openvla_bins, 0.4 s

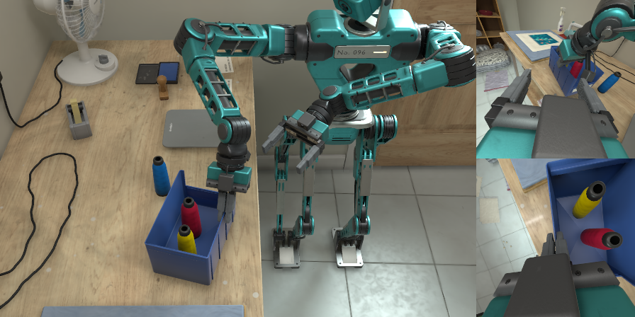R -31 136 1207, -11 95 28, -98 -16 15, 7. L 109 -4 1229, -64 69 -33, -75 -48 46, 94. Camera 1075, 0 -69 -72

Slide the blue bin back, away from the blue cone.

120 134 122 127 113 114 1 128 128 128 128 128 128 255
